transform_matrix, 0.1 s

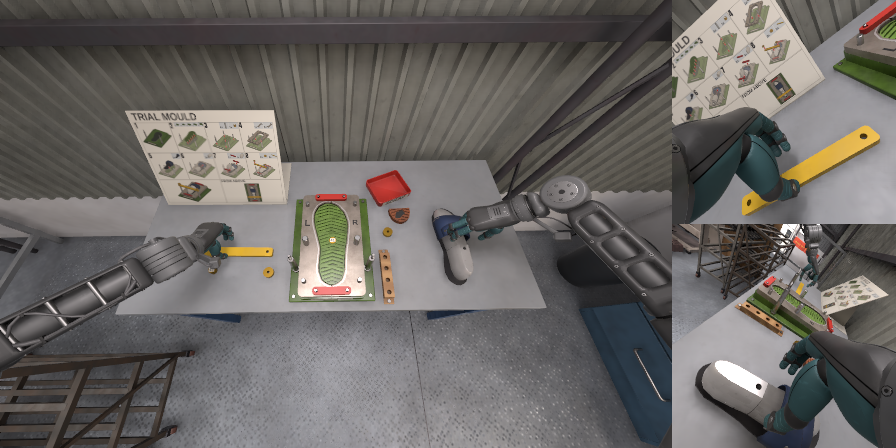R 481 -376 85, 0 0 -100, 6 100 0, 66, tips 15 6 124, 24 87 126, 7 87 125, -10 40 66. L 468 329 43, 0 1 -100, -100 -2 0, 42, tips 15 -19 124, 23 -75 126, 6 -76 125, -10 -40 66. Base. Head 0 63. Camera 223 0 673, 45 0 -89, 0 -100 0
right matrix: -0.998 0.061 0.003 0.481 0.061 0.998 0.000 -0.376 -0.003 0.000 -1.000 0.085; gripper: 0.066; thumb: 0.015 0.006 0.124; index: 0.024 0.087 0.126; middle: 0.007 0.087 0.125; ring: -0.010 0.040 0.066
left matrix: 0.019 -1.000 -0.002 0.468 -1.000 -0.019 0.006 0.329 -0.006 0.002 -1.000 0.043; gripper: 0.042; thumb: 0.015 -0.019 0.124; index: 0.023 -0.075 0.126; middle: 0.006 -0.076 0.125; ring: -0.010 -0.040 0.066
base: 0.000 0.000 0.000
head: -0.002 1.103

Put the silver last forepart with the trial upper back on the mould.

right matrix: -0.998 0.063 0.000 0.481 0.063 0.998 -0.004 -0.378 0.000 -0.004 -1.000 0.085; index: 0.024 0.088 0.126
left matrix: 0.019 -1.000 -0.003 0.468 -1.000 -0.019 0.005 0.329 -0.005 0.003 -1.000 0.043; thumb: 0.015 -0.018 0.124; ring: -0.010 -0.040 0.065
head: -0.003 1.102
